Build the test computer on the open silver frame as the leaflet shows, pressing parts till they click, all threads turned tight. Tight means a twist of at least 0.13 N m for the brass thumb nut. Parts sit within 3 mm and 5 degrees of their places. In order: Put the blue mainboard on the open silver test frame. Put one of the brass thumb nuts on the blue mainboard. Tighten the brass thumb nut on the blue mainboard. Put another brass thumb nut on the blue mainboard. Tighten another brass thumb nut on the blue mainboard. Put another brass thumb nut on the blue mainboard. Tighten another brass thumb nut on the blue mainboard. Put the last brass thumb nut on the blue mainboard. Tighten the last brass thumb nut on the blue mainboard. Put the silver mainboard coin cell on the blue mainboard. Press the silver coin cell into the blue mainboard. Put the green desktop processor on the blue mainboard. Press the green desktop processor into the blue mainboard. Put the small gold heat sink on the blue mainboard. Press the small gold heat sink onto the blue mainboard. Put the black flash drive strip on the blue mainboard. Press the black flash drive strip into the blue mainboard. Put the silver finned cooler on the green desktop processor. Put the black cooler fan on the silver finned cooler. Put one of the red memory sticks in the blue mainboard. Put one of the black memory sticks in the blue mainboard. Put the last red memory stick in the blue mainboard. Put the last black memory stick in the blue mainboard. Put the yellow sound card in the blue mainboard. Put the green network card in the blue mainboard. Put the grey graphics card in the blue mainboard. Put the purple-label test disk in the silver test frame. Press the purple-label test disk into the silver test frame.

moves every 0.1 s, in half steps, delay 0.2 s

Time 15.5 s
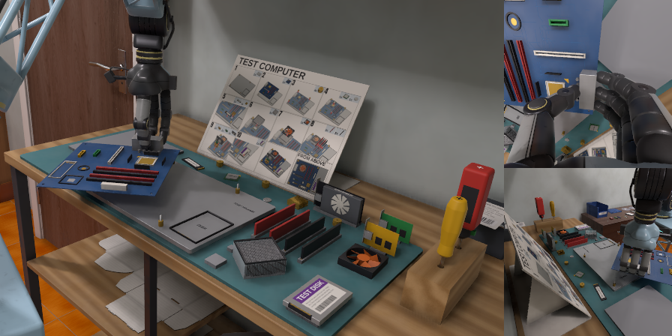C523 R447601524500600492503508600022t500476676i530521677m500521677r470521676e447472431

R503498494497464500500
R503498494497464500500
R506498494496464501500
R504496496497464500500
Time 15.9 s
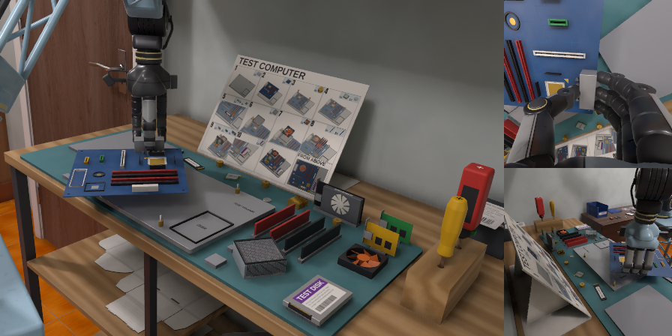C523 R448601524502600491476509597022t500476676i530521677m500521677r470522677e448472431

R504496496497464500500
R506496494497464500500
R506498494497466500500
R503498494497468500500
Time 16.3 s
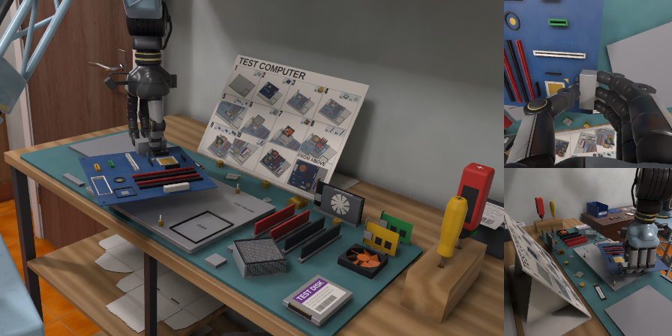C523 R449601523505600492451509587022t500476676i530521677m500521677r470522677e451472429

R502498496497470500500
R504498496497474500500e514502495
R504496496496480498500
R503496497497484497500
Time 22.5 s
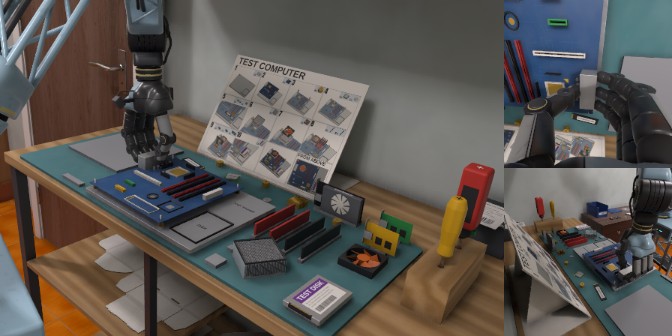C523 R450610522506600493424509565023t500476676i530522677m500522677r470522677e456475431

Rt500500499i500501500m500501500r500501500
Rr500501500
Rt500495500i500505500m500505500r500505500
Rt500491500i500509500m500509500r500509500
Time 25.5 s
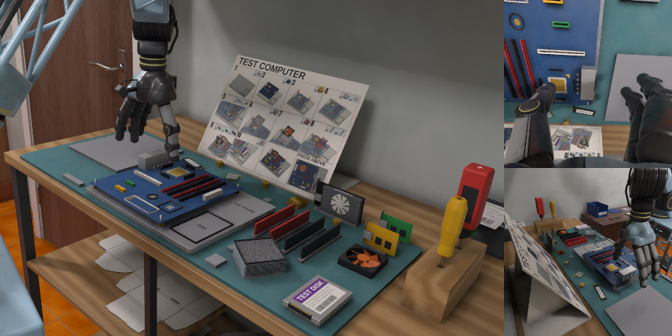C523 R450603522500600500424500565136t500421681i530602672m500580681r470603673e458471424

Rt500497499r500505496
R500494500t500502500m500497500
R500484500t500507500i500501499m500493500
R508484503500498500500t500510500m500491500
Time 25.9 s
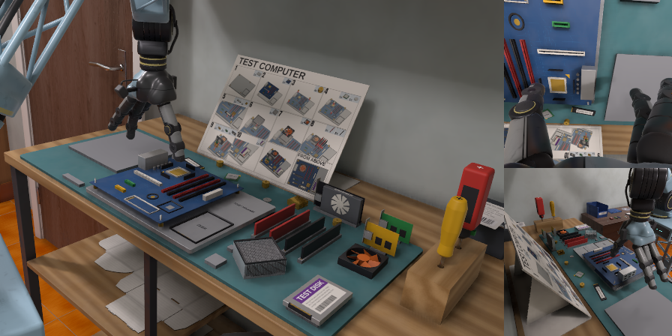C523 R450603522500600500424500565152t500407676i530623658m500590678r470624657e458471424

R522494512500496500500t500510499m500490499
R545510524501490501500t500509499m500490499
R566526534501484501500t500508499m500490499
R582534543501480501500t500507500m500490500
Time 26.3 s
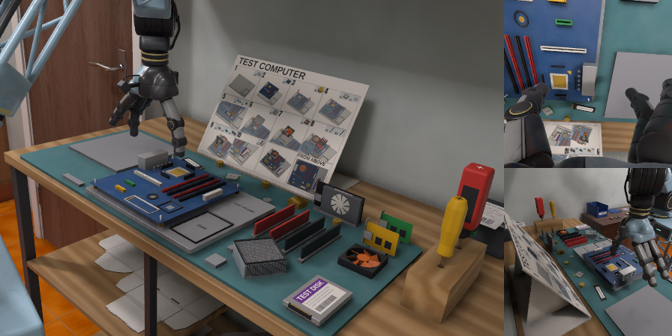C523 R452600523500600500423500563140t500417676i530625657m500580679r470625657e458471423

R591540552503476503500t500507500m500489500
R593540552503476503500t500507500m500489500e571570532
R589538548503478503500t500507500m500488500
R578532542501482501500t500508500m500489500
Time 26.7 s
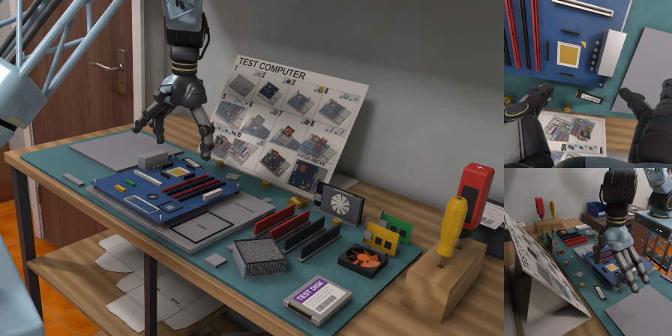C523 R468607532498600501414498551118t500426676i530625657m500567678r470625657e470482430

R561526536503484500500t500508500m500488500
R543518525503488500500t500509500m500488498
R528512515503492500500t500509500m500488493
R515506507t500509500m500489488
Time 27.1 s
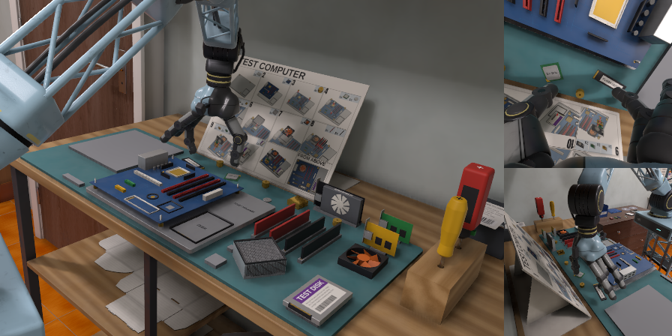C523 R485614541495600501408495538096t500434676i530624657m500553678r470625657e482496436

Rt500509500m500490485
Rt500509500m500490489
Rt500509497m500490494
Rt500510492m500490498
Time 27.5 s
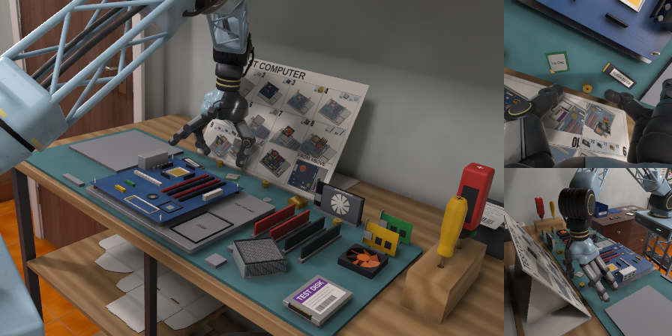C523 R489616543495600502406495534071t500444676i530624657m500537666r470625657e484499437

Rt500511487m500494499
Rt500511484m500495499
Rt500511488m500498500
Rt500509493
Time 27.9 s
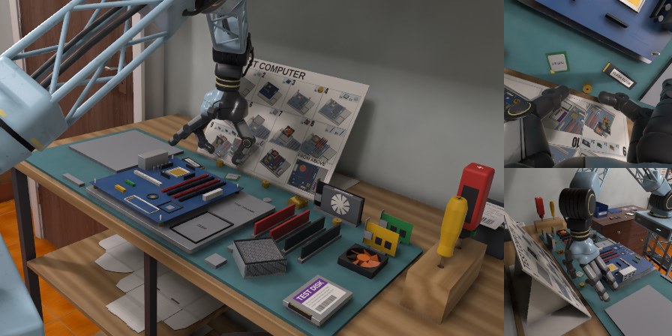C523 R489616543495600502406495534047t500456670i530624657m500526660r470625657e484499437

Rt500507498
Rt500506500
Rt500505501
Rt500499501i500499501m500496499r500499501
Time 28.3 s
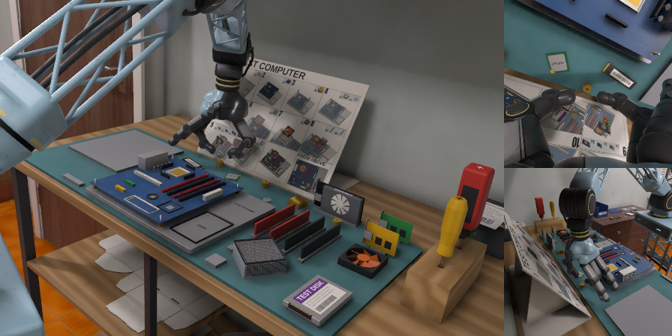C523 R489616543495600502406495534033t500468657i530624657m500524660r470625657e484499437

Rt500500501i500501500m500499500r500501500
hold
R500506500t500503500m500502500
R499516501m500501500r500499501
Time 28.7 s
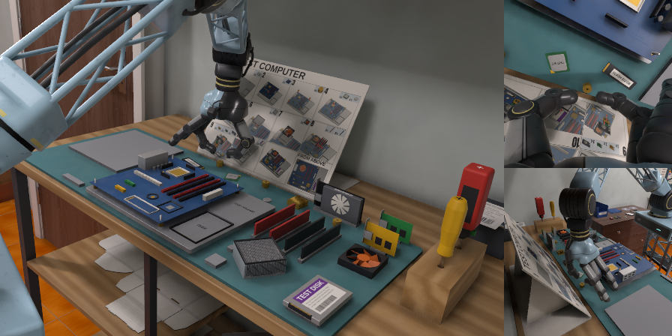C523 R489616543495600502406495534028t500471658i530625657m500523660r470625657e484499437

R499526501
R499532501
R499528499
R499520499
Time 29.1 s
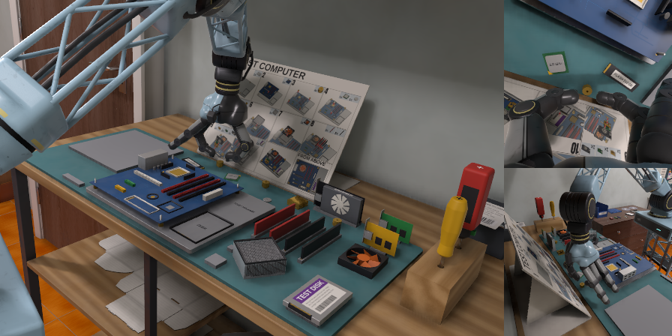C523 R489619544495600502406495534028t500473658i530624658m500524660r470624657e484501438

R500510500500500500500
hold
R500500500
hold
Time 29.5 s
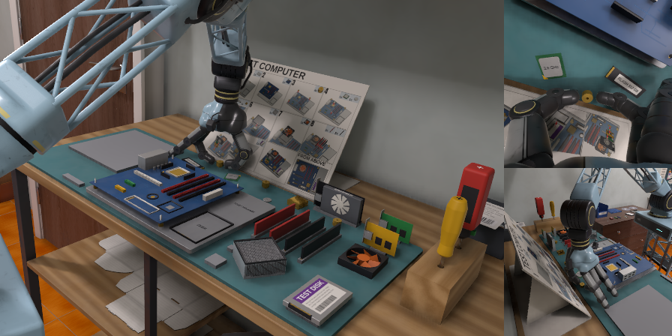C523 R489624544495600502406495534027t500474658i530624658m500524660r470624657e485503439

Ri500501499m500499500
Rt500504500m500496500
Rm500495500
Rt500505500m500495500
Rt500504500m500495500
Rt500503500m500495500
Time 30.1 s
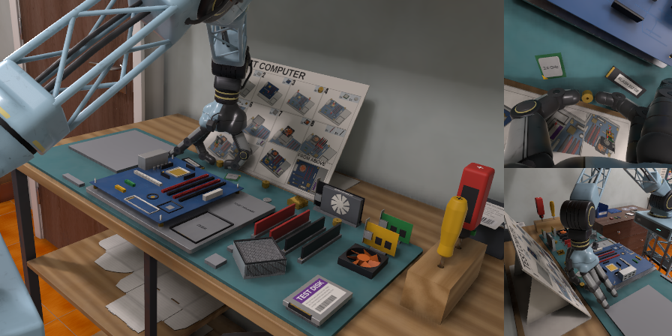C523 R489624544495600502406495534022t500476658i530623658m500521660r470624657e485503439

Rt500503500m500495500
Rt500499500m500499500
Rt500501498i500500499m500497498r500499501
Rt500503497i500496503m500494496r500495504
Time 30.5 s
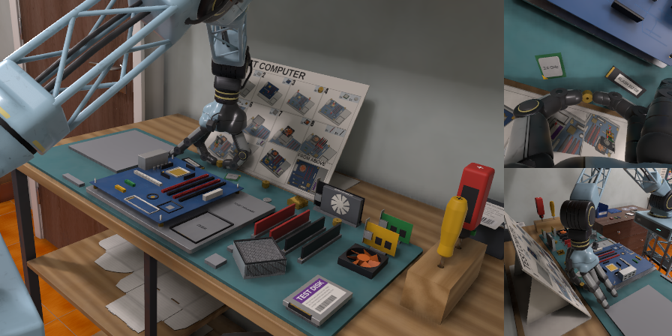C523 R489624544495600502406495534014t500479658i530623659m500516660r470624657e485503439

Rt500505497i500493506m500492496r500491508
Rt500504498i500493506
Rt500505498i500494504m500492497r500492506
Ri500495504r500492506
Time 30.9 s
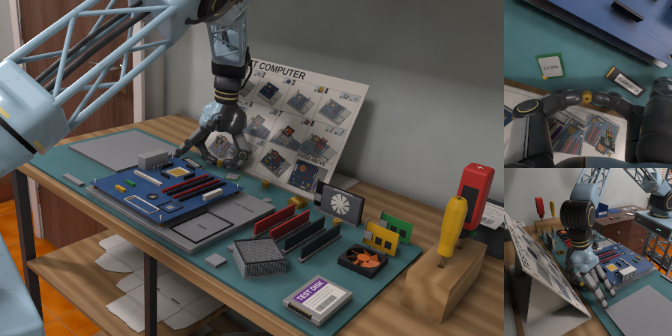C523 R489624544495600502406495534013t500479657i530616664m500515659r470620661e485503439

Ri500495503r500492505
R500498500i500494504r500492505
R500488500
R501476499i500495503r500493504
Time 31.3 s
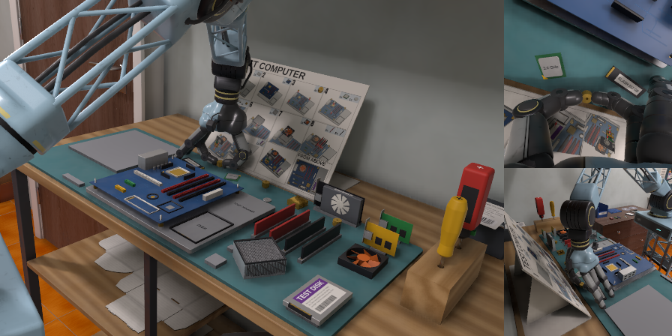C523 R489624544495600502406495534012t500479657i530610669m500515659r470610668e485503439

R500460500
R500448500r500495503
R499442499i500498501r500496502
R499444499
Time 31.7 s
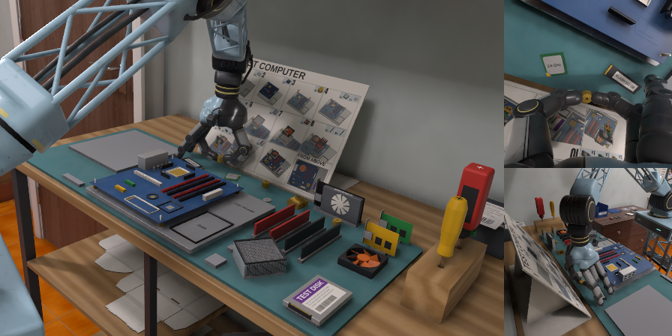C523 R489619544495600502406495534012t500479657i530604672m500515659r470603673e484500438

R493450493500496500500
R482456484499490501500i500498501r500498501
R461466468497482500500
R442478453499474499500
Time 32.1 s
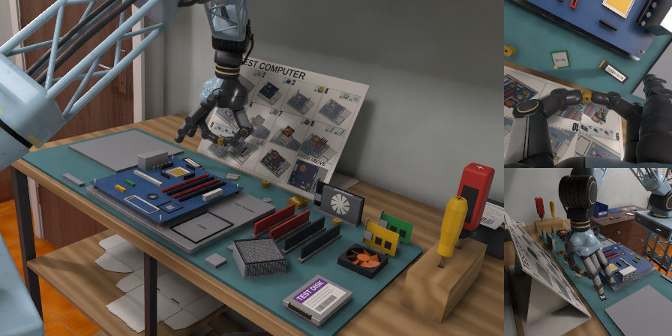C523 R488607543495600502406495533012t500479657i530602673m500515659r470599675e482495434

R421490437500464500500i500498501m500492496r500499500e490456454
R409498427500458500500
R404502422499456501500
R400502421499454501500i500498501r500498501
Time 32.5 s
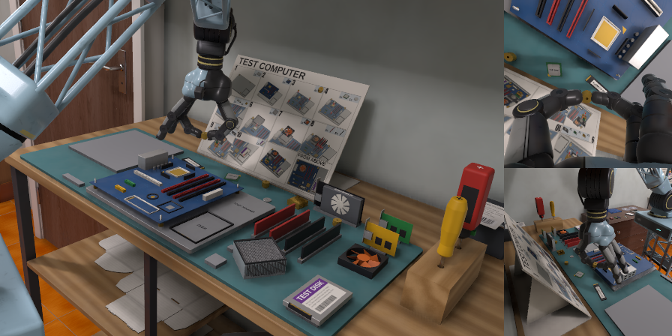C523 R476602534495600501401495515012t500479657i530601674m500515659r470597676e479486427

R402504420499454501500
R403504418499454501500
R400502421499454501500
R402502422499454501500e485476470
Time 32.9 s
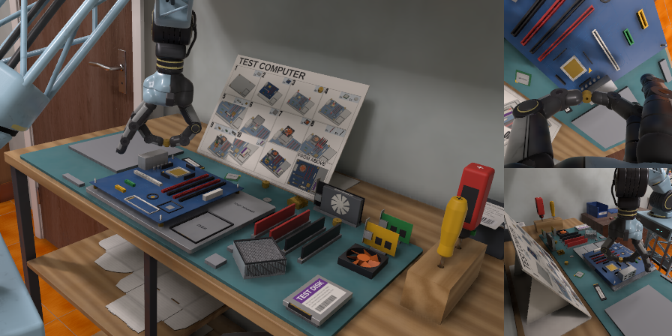C523 R455603517496600499402496481012t500479657i530599675m500514659r470596676e474476418

R409504427499458501500e487480474
R418506434497462503500
R436512447497470503500
R456524465499480501500
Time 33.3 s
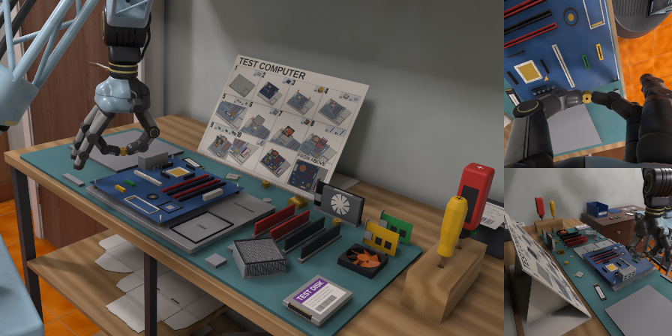C523 R434604500497600498414496450012t500479657i530599675m500514659r470595677e469470411

R476528481499490501500
R489524491499496501500
R499514499
R500506500
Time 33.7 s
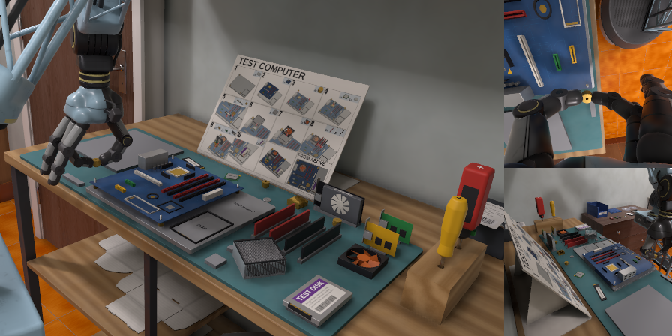C523 R424608492497600496423495436012t500479657i530599675m500514659r470595677e467469411

hold
hold
R499506501501500501500
R499516501501500504500
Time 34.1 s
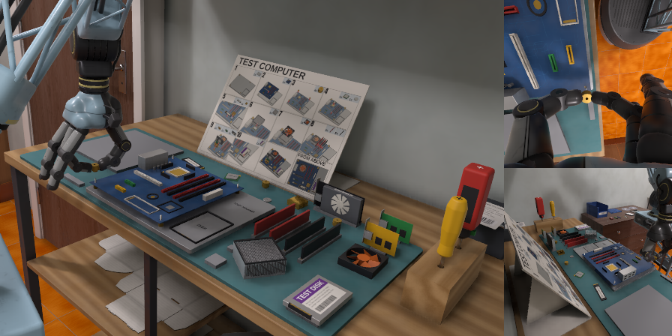C523 R424610491496600496424495436012t500479657i530599675m500514659r470595677e467470412

R500524500
R500526500
R497520500
R500514500
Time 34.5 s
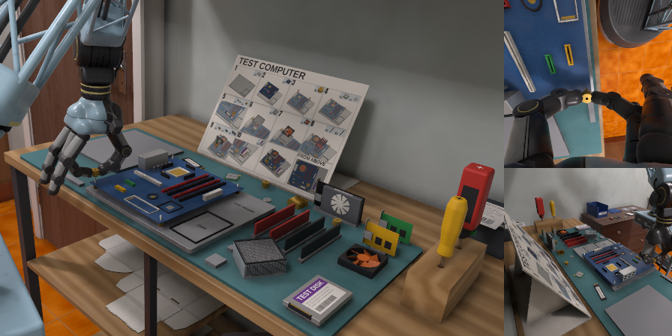C523 R424614492494600497424494436012t500479657i530599675m500514659r470595677e469472414

hold
hold
hold
R500502500t500504499m500494497
Rt500501500m500498499
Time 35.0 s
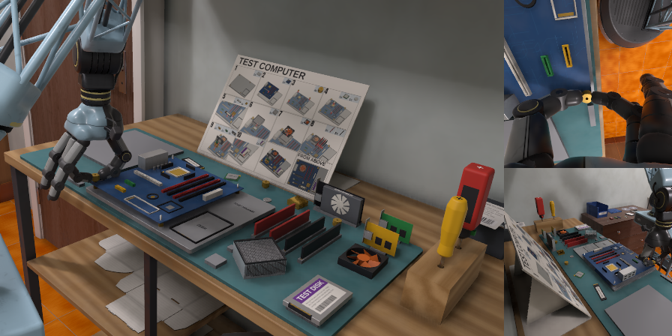C523 R423616492494600497424494436012t500480657i530599675m500514659r470595677e470473416

Rt500499500m500500501
Rm500501500
Rt500499500
Rt500499500m500501500
Rt500496500m500503500
Rt500496500m500504500
Rt500496500m500503500
Rt500499500i500512493m500503500r500514493
R501498499501500499500t500501500i500516490r500517491
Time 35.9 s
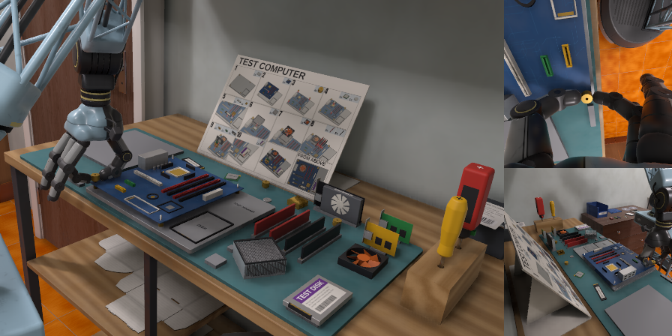C523 R423617492494600497424494436019t500476657i530599675m500518660r470595677e470473416

R507498493i500516490r500517490
R513498488502500496500t500502501i500513490r500512491
R524500496t500501501i500511491r500510492
R528500509i500508493r500511491
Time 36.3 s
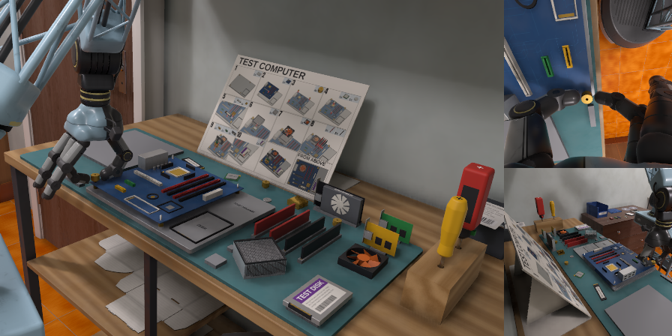C523 R424616491495600497424495436023t500475657i530613667m500521660r470610669e469472415

R511502517
R484500521
R474500530
R476500533i500501499m500495499r500501499
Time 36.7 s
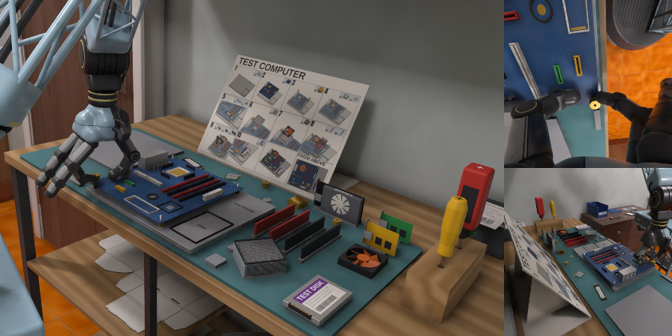C523 R428616492496600498424496436025t500476658i530623658m500524660r470622659e470472414

R469500505m500494498
R458498471m500494498
R478498463m500499500
R512498472
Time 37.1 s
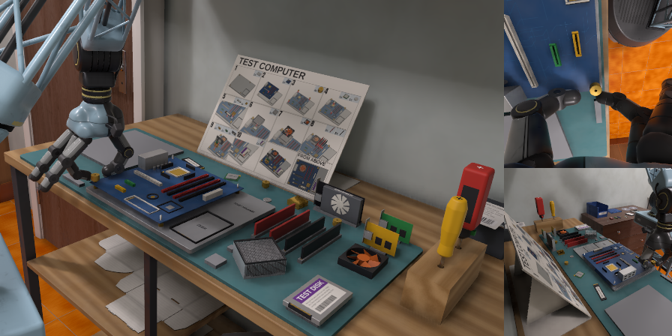C523 R422617496497600497423496436023t500476658i530624657m500522660r470624657e468474419

R526502467
R525502462t500504498m500501500
R531502490t500506497
R540500528t500507497
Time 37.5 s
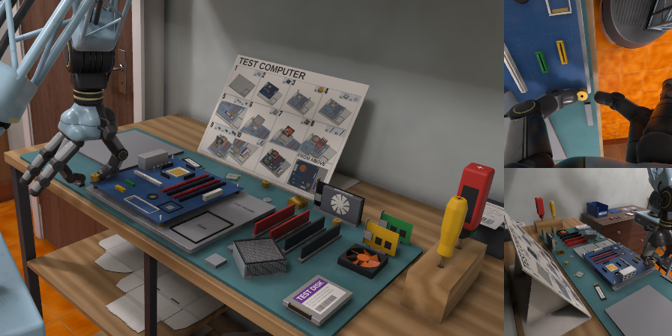C523 R422616490497600498424496435026t500471660i530624657m500521660r470624657e466471415

R520500536t500503499
R487500527t500500501
R474500530t500499501
R476502533m500495499
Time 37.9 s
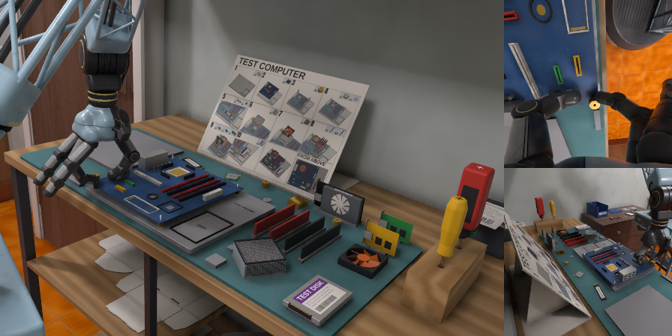C523 R428616492496600497424495436023t500477657i530624657m500524660r470624657e470472414

R469500505
R458498471m500495498
R480498461m500499499
R512498472
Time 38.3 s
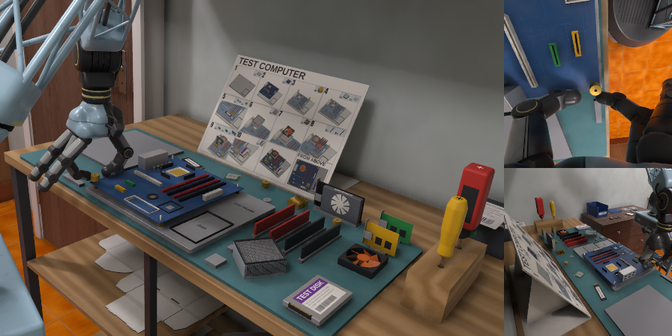C523 R422617496497600497424496436022t500477658i530624657m500522660r470624657e467474419

R526502467
R525502462
R531500490t500506498
R539500526t500507497
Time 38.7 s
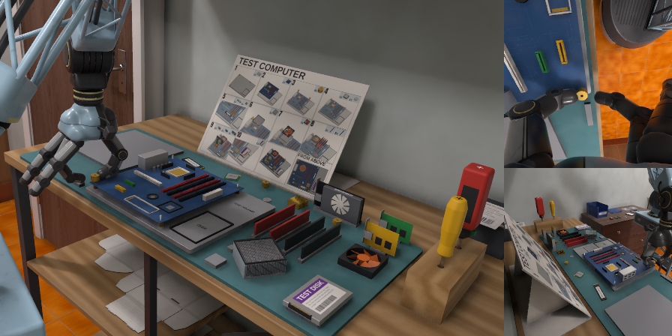C523 R422616490497600498424496435026t500472660i530624657m500521660r470624657e466470415

R520502536t500503499
R489500527
R475498532t500499500m500498500
R476502533t500499500
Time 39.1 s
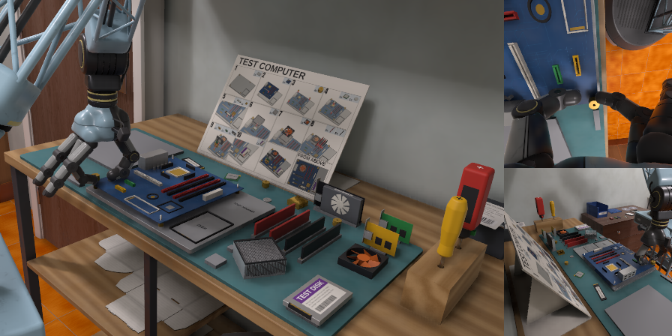C523 R428616492496600497424495436023t500477657i530624657m500523660r470624657e469472414

R469500505m500494498
R457498469e480488497
R478498463m500499500e491486484
R512500472
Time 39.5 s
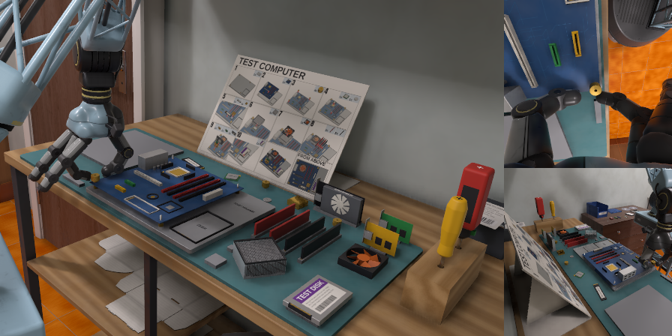C523 R422617496497600497424496436022t500477658i530624657m500522660r470624657e467473419

R526502467
R525502462t500504499
R533502491t500507498
R542500527t500507498
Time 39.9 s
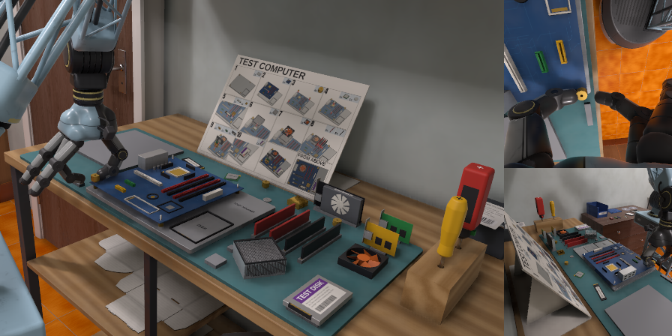C523 R422616490497600498424496435027t500471659i530624657m500521660r470624657e467471415

R520500536t500503499
R487500527
R474500530t500499500
R476500533
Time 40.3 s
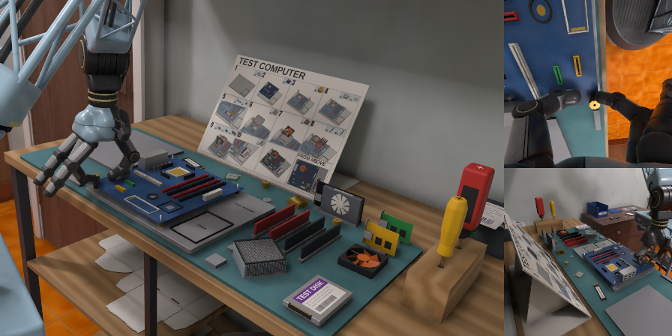C523 R428616492496600497424495436023t500477658i530624657m500523661r470624657e470472414

R469500505m500495498
R458498471m500495498
R480498461m500499499
R512500472
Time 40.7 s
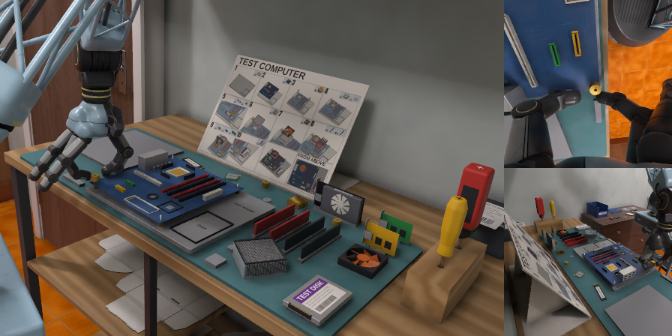C523 R422616496497600497423496436023t500477658i530624657m500522660r470624657e468474419

R526502467m500501500
R525502462t500504499
R531500490t500506498
R542500527t500507498
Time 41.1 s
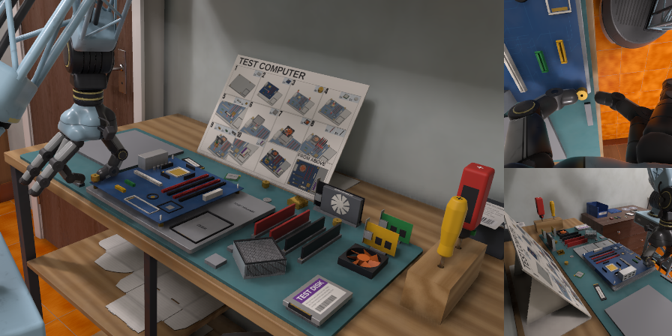C523 R422616490497600498424496435027t500471659i530624657m500521660r470624657e466471415

R520502536t500503499
R487502527t500501500
R474498530t500499500m500498500
R476500533m500495499
